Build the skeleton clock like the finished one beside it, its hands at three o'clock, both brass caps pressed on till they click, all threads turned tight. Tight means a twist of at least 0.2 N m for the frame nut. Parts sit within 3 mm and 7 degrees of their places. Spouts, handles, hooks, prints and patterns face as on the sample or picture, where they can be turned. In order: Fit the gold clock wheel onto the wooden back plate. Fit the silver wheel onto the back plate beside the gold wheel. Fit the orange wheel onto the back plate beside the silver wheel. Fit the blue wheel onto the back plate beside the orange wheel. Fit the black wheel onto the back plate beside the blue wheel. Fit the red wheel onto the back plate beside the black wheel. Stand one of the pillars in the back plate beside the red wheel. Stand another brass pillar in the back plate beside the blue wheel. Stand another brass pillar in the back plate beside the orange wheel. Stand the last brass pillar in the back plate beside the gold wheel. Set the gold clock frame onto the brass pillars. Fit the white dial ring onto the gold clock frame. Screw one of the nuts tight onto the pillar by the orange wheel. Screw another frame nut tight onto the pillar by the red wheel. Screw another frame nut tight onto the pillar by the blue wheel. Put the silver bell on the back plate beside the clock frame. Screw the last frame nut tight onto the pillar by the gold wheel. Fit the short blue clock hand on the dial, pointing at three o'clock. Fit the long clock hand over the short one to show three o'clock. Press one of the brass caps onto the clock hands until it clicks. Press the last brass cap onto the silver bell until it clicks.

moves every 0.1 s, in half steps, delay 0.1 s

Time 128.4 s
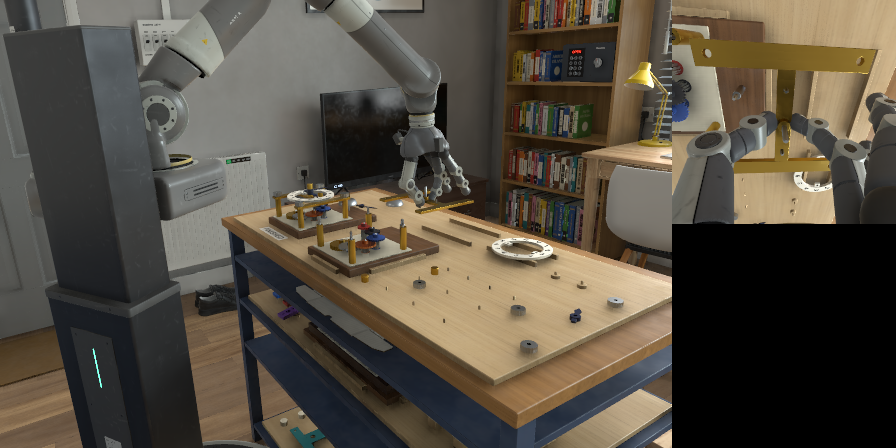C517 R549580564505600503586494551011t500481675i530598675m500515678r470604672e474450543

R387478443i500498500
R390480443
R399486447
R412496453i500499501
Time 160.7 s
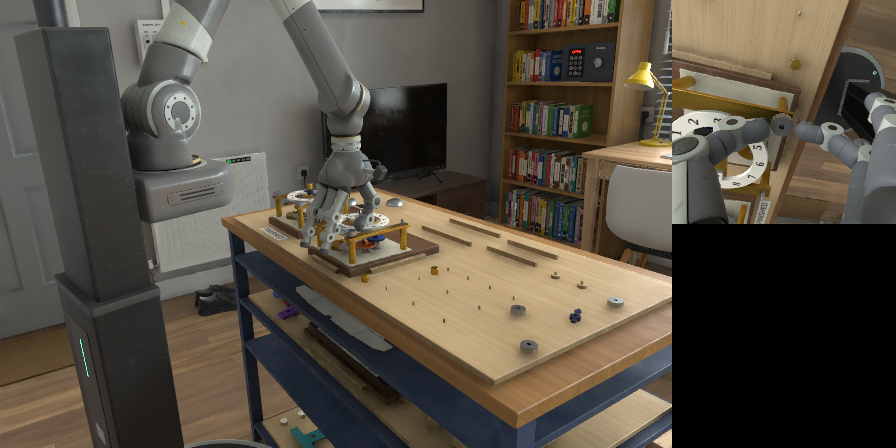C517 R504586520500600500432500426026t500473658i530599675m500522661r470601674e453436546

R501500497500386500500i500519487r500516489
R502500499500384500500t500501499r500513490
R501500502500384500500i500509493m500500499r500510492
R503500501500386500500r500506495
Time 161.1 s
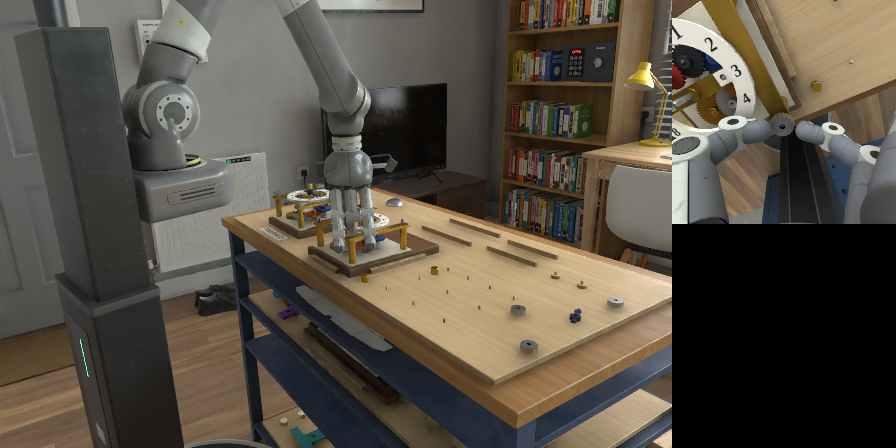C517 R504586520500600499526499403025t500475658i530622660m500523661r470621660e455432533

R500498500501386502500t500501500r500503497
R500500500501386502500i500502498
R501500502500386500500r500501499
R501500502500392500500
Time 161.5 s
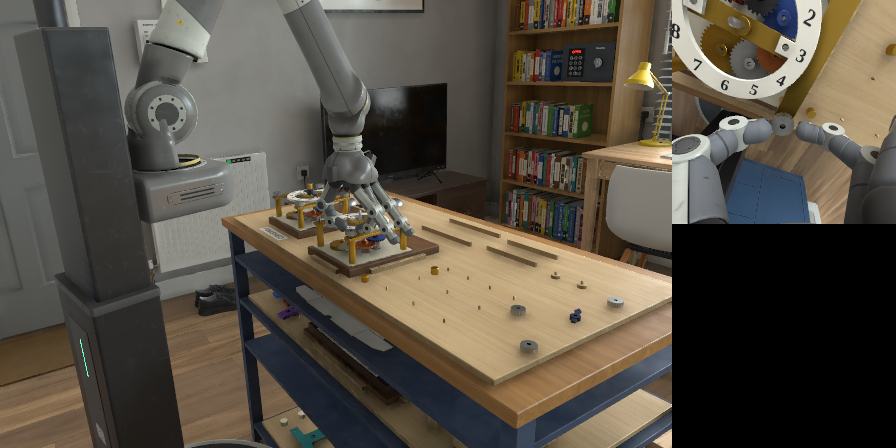C517 R505586520500600500591500459024t500475658i530622659m500522660r470624657e456431526

R500500500500434500500i500503497
R500500500
R498500501500498500500
Ri500504496
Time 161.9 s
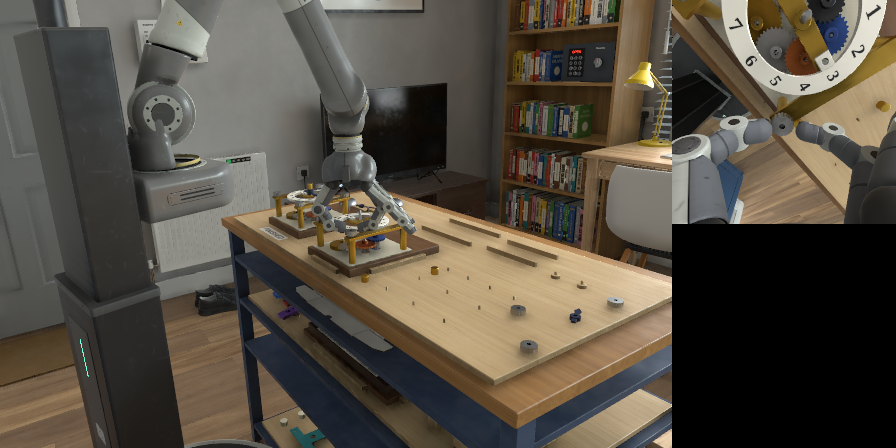C517 R505586520500600500599500487024t500475658i530622659m500522660r470625657e456430523

R500500500t500504500i500503497m500496500
R500500500501504502500t500505500m500495500
R500500500501508502500
R502500499500518500500t500504500i500503497m500495500
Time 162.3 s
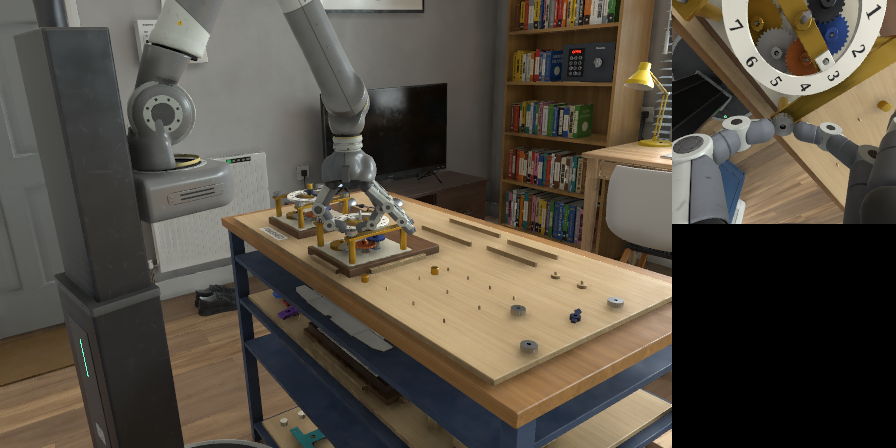C517 R504586520500600500599500485017t500478658i530621660m500519660r470625657e456430523

R502500499500536500500t500501498m500496498
R502500499500568500500t500508495i500500499m500487493r500494505
R499502498500598500500t500514491i500497503m500478486r500493506
R499500498500612500500t500517490i500494505m500476484r500493506
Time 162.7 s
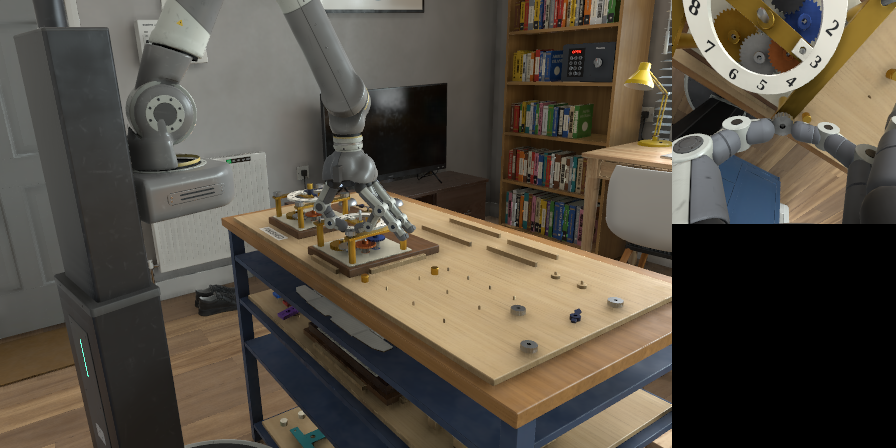C517 R504586520500600500580500440016t500478658i530618663m500518660r470621660e455431527

R499500498498614501500t500518490i500493505m500474484r500492506
R499500498498614501500i500493505r500492506
R497500499499614498500i500494504r500492506
R497502499499614498500i500493504r500492505
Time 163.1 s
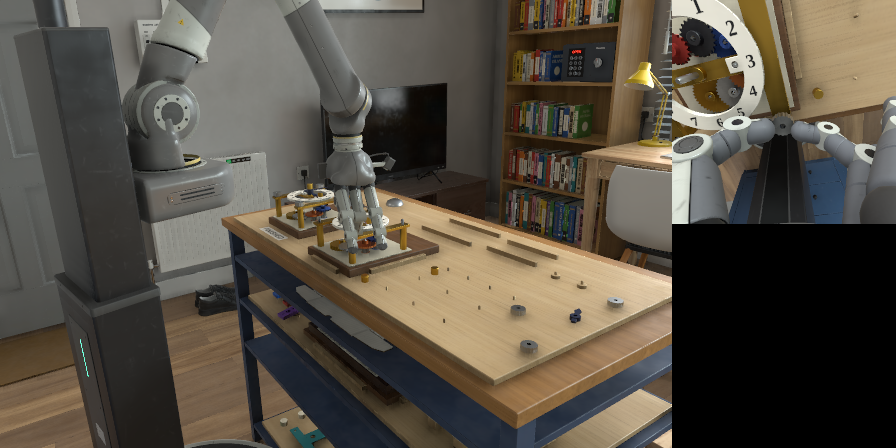C517 R504585520500600500515500401016t500478658i530611668m500518660r470613666e455432533

R497502499498614501500i500493504r500492505
R498502501498614501500i500493504r500492505
R498502501498612501500i500493504r500492505
R498502501500612500500i500494503r500493504
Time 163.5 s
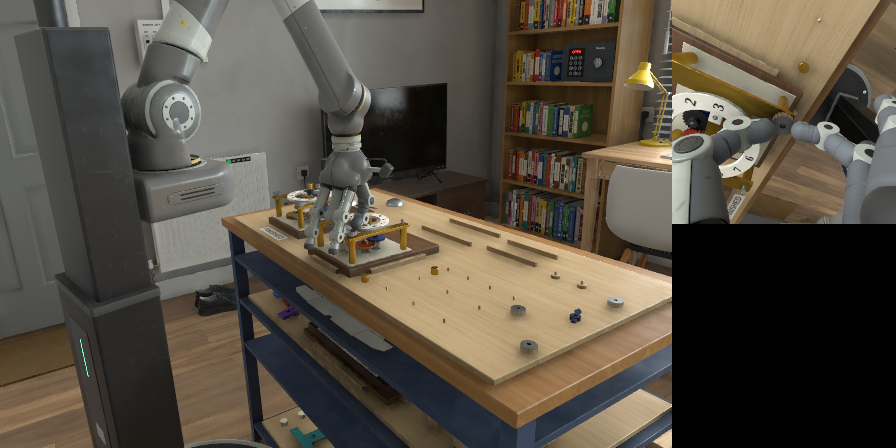C517 R504585520500600500433500425016t500478658i530604672m500518660r470604672e453434543

R498502501500614500500e495524553
R498502501500614500500i500496501
R498502501498614501500i500496501r500498501
R498502501499614503500
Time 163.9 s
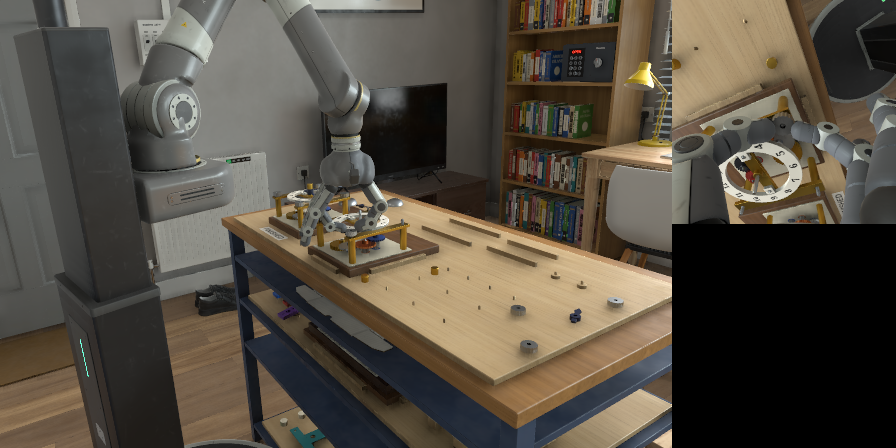C517 R504585520500600500401500514016t500478659i530597675m500518660r470598675e451442559

R498502501500604500500
R498502501500564500500
R498502501500522500500
hold
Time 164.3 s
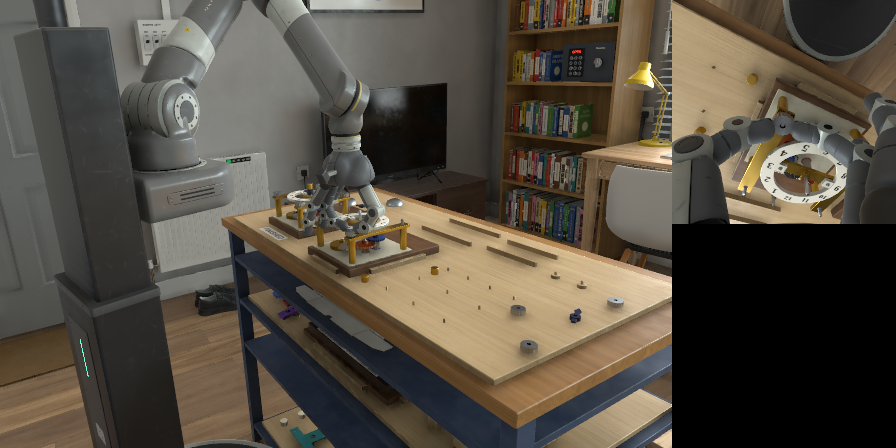C517 R504585521500600500421501561016t500478659i530595676m500518660r470597676e450448568

hold
R498502501501486502500t500509495m500486493e505490485
R498502501501468502500t500501500m500499500
R497502499501434502500t500498500m500501500
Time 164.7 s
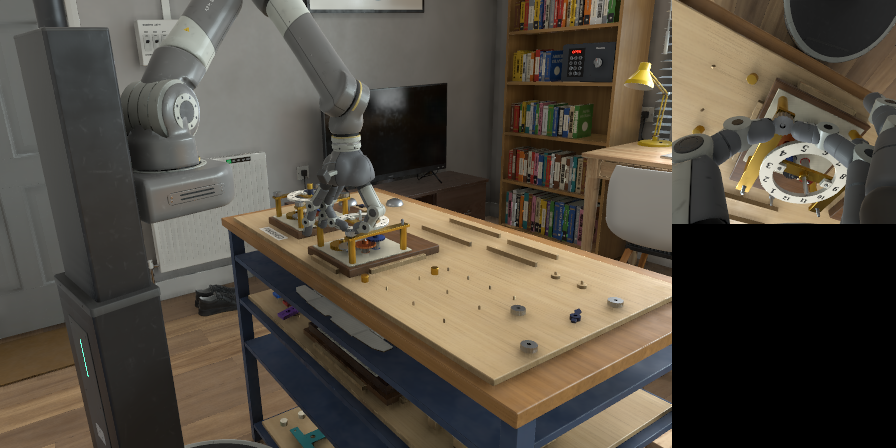C517 R504585521500600500417500556016t500478659i530595676m500518660r470597676e450447567

R497502499500400500500t500497500m500503500
R499502498500384500500t500496500m500505500
R499500498500382500500t500496500i500502499r500502499
R500500500500382500500m500503500e510468433
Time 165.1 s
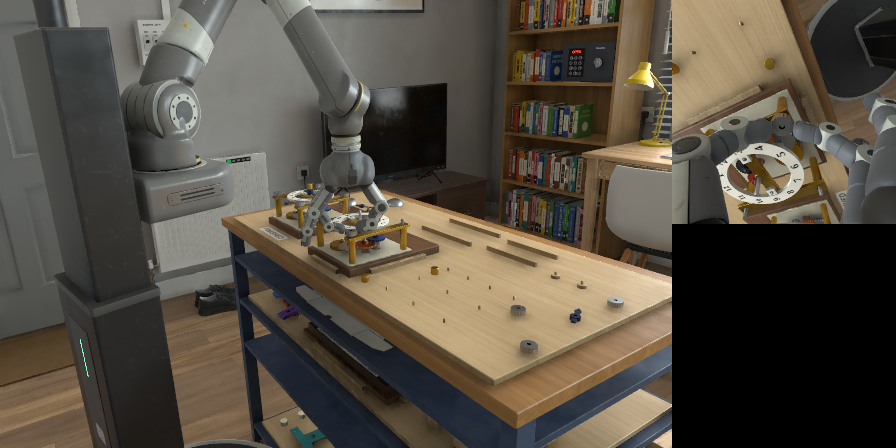C517 R503586520500600500403500474023t500475659i530595675m500521660r470598676e452439553

R502500499500384500500t500499500i500511495r500510494
R503498498500384500500t500501500i500515492r500516490
R502498499500384500500i500521488r500520487
R502500499500386500500i500518488r500516489
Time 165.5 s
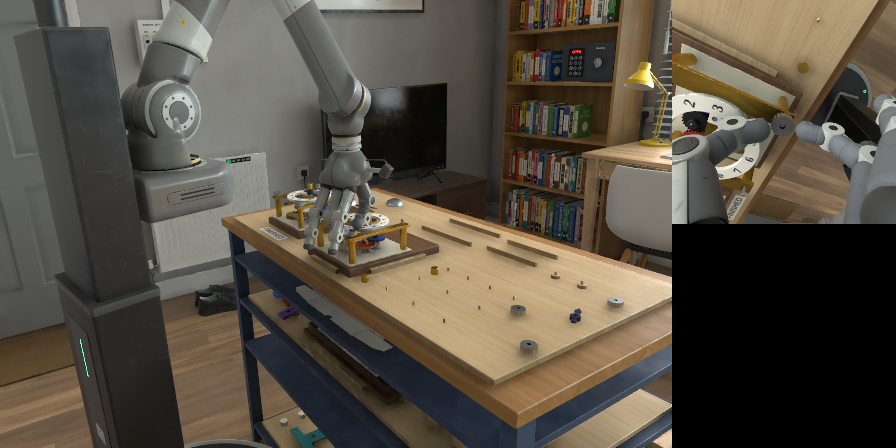C517 R504586520500600500450500413026t500474658i530607670m500523660r470609669e454435543

R502500499501386502500i500513490r500511491
R502500499501386502500i500506494r500506495
R502500499500384500500i500504496
R501500502500384500500i500505496r500505496
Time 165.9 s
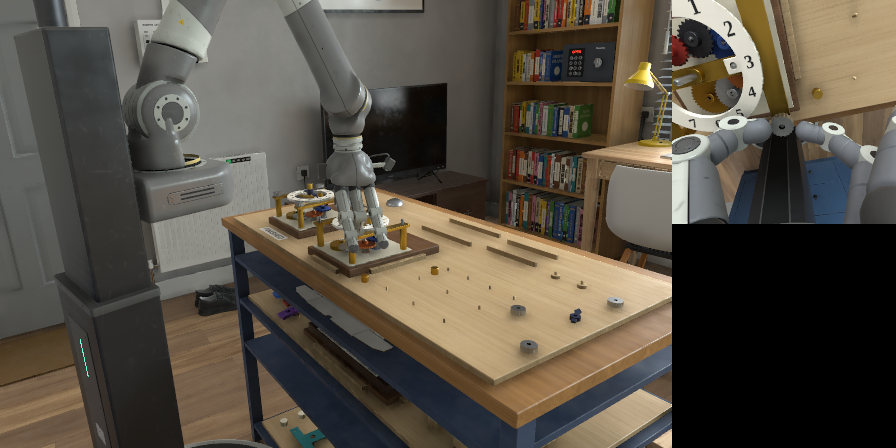C517 R504586520500600500536500407025t500475658i530620661m500523660r470621660e455432533

R501498502500386500500i500505496r500503497
R501500502501386502500i500505496
R500500500501394502500
R500500500500434500500
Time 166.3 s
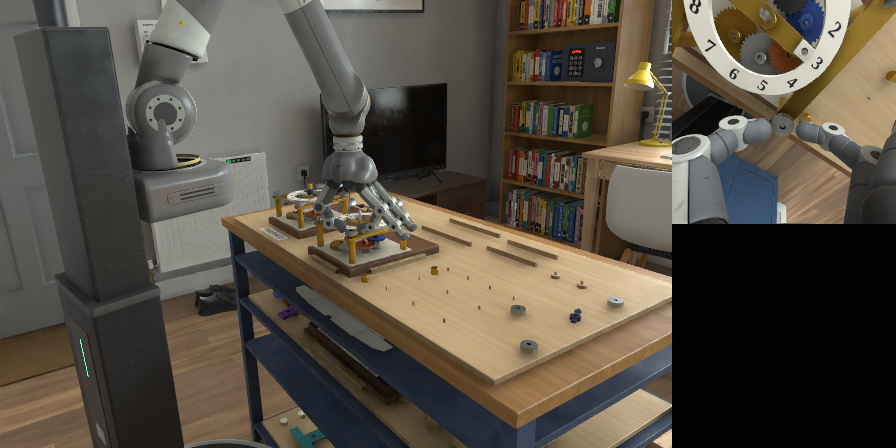C517 R505586520500600500597500477025t500475658i530624657m500523660r470625657e456430524

R500500500500478500500
hold
R500500500
Rt500505500m500495500
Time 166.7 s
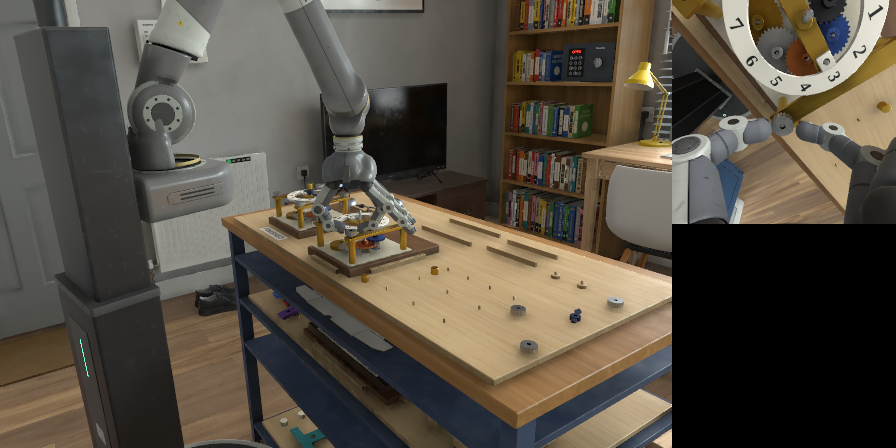C517 R505586520500600499599500488025t500475658i530625657m500523660r470625657e456430523

R500498500502504499500
R500500500502506499500m500495500
R500500500500518500500t500499499m500495499
R500500500500536500500t500502498i500499501m500495498r500499501
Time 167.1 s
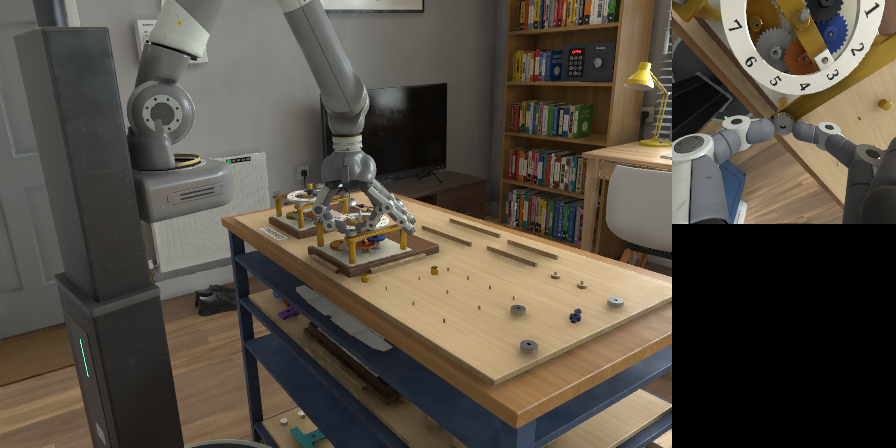C517 R504585520500600500599500483018t500477659i530625657m500519661r470625657e456430523

R500502500500568500500i500496503m500495497r500496503
R499500498500598500500t500505498i500495504m500494497r500494505
R497500499500612500500i500494505r500493506
R497500499500614500500t500505498i500494505m500493497r500495504
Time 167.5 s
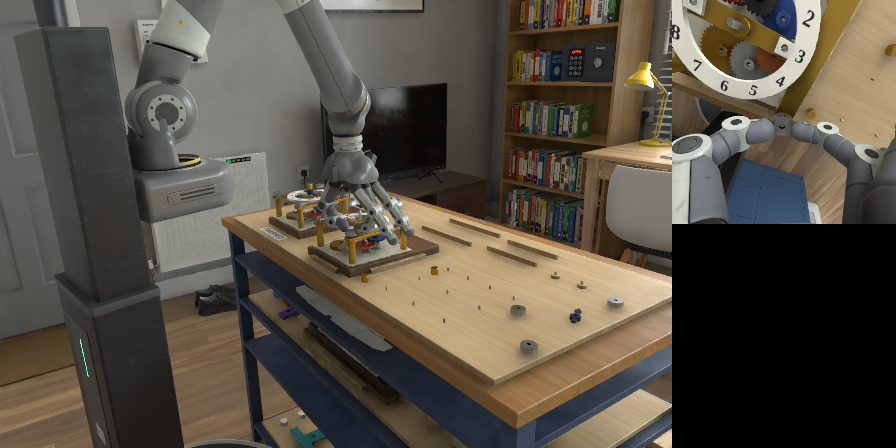C517 R504586520500600500573500431016t500477658i530621660m500517660r470621660e456431527

R497500499500614500500t500506497i500494505m500492496r500495504
R497502499500614500500i500495504m500491496r500495503
R497502499500614500500t500507496i500496503m500490495r500496503
R498502501499614503500
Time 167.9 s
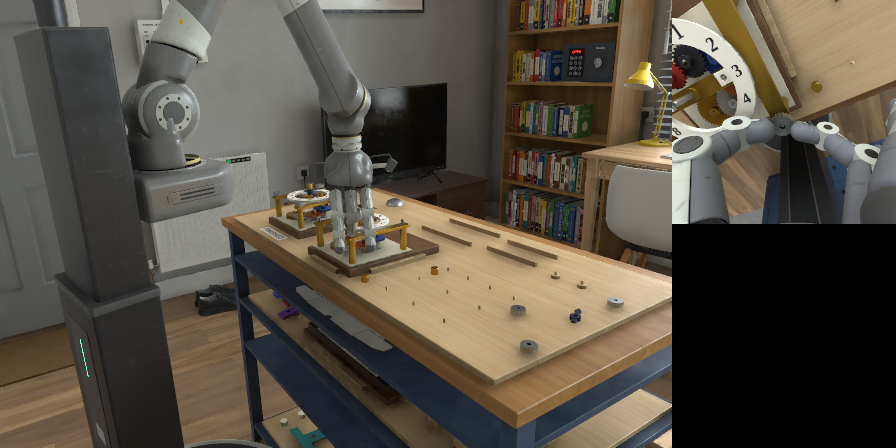C517 R504586520500600500493500400016t500478658i530615665m500517660r470614665e454432535

R498502501499614503500t500508496i500497502m500488494r500497502
R498502501500612500500
R497502502500612500500t500509496i500497502m500487494r500497502
R498502501498614501500i500497502m500486493r500498502e493524554
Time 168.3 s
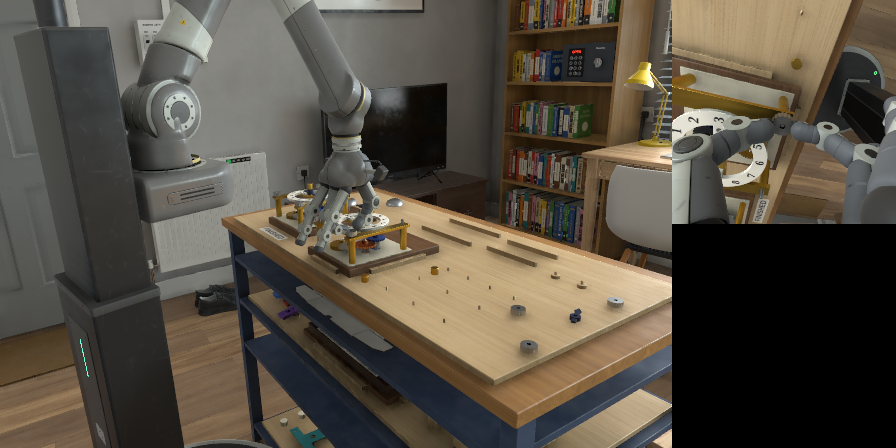C517 R504586520500600501413500451016t500478658i530612667m500517660r470611667e453437549

R499502503498614501500
R499502503500612500500t500510495i500497502m500484492r500497502
R499502503500612500500
R499502503500606500500t500511494i500497501m500483491
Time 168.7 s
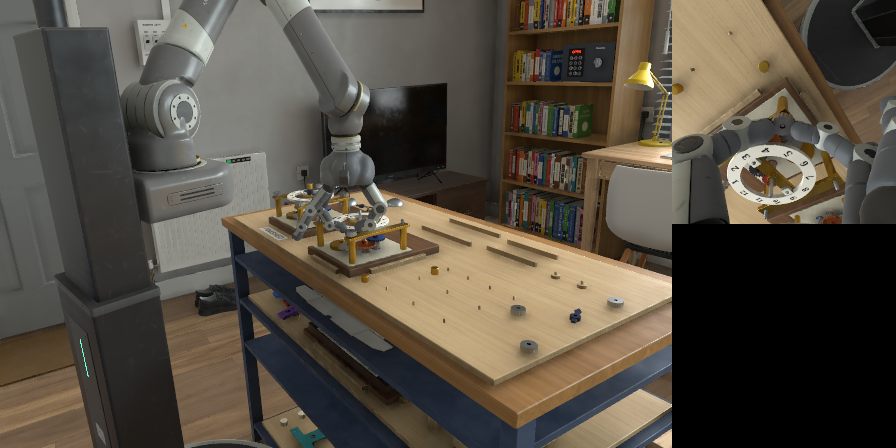C517 R504586520500600500403500525016t500478658i530609669m500517660r470609669e452441558

R501502502500566500500i500498501m500482490r500498501
Rt500512493i500497501r500497501
Ri500498501m500481489r500497502
Rt500513493i500497502m500480489
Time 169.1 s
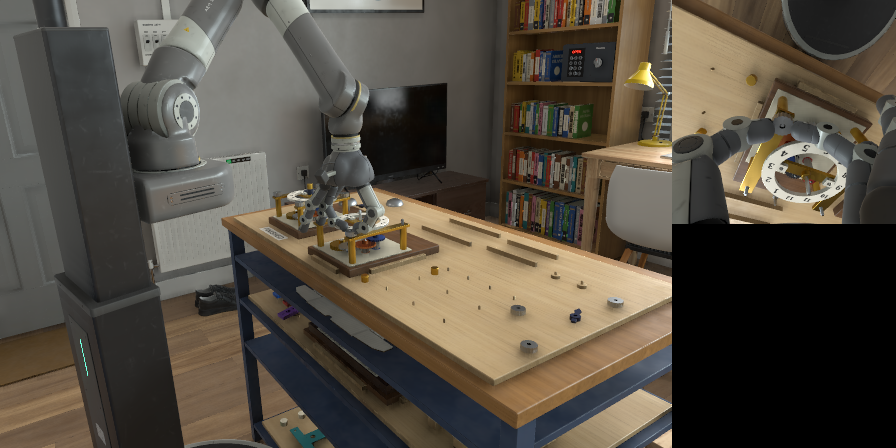C517 R504586521501600500421500561016t500478659i530605671m500517660r470605671e450448568

Rt500510495m500484492r500499501
R500502500501488502500t500503498i500501500m500494497r500499500
R500502500501470502500t500499500i500501499m500501500r500501499
R500502500500432500500t500498500m500502500r500501499
R499502498500398500500t500496500m500504500
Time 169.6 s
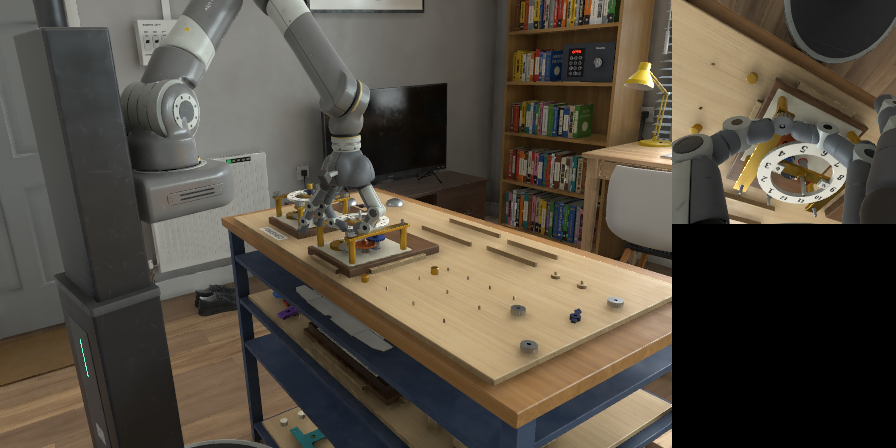C517 R504586521500600500412500547017t500478658i530605671m500517660r470604671e451445563

R498500497500386500500t500496500m500504500e509460431
R499500498500384500500t500496500
R500500500500384500500t500499500i500505497m500503500r500505497
R502500499500384500500t500501500i500511493r500512492
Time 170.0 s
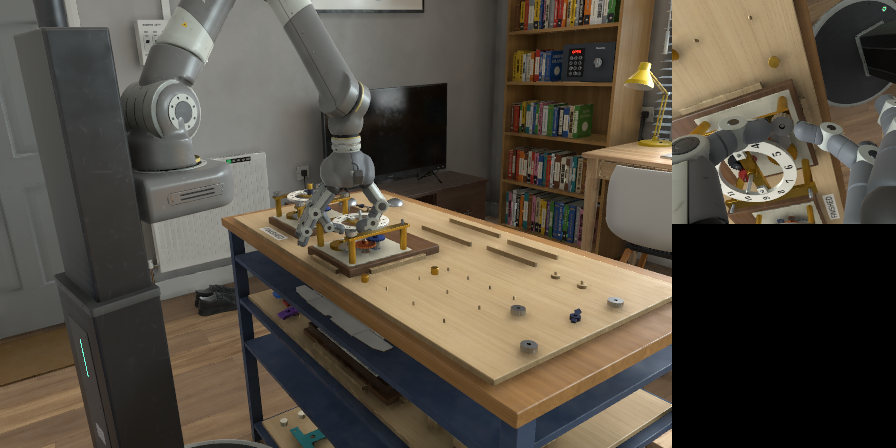C517 R503586520500600500404500473024t500474658i530605671m500521660r470605671e453438552

R503498498500386500500i500513492m500501500r500515490
R502498499500386500500i500512492r500512491
R502500499500386500500i500509493r500509493
R500500500500384500500i500506495
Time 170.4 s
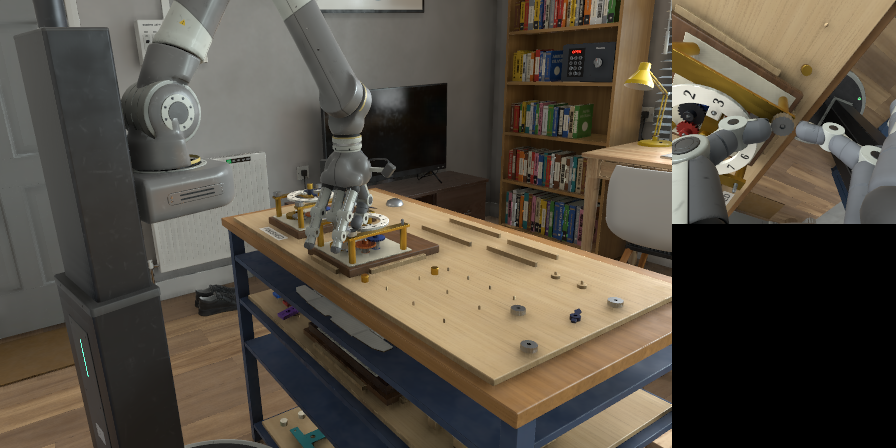C517 R504586520500600500460500408025t500475658i530619662m500523660r470619662e454434541

R502500499502384499500r500504497
R502500499502386499500i500504497
R501500502500386500500i500502498
R501500502500384500500
